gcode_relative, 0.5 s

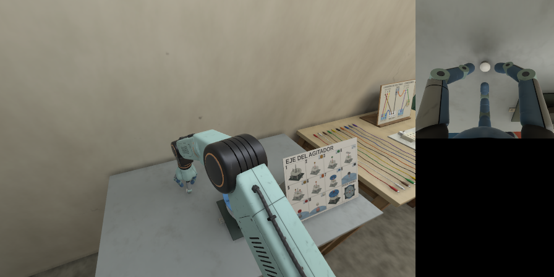R 560 239 46, 1 -1 -100, -32 -95 0, 42, tips 0 -30 146, 25 14 147, -25 14 146. Base. Camera 58 200 721, 79 -9 -61, -12 -99 0

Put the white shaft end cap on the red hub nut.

G91 G1 X0.9 Y-0.9 Z-26.9 A0.0 B0.0 C0.0 S25.7
M100 (thumb) 0.0 7.8 -2.3
M100 (index) -11.2 -5.7 -4.4
M100 (middle) 10.7 -6.2 -4.2
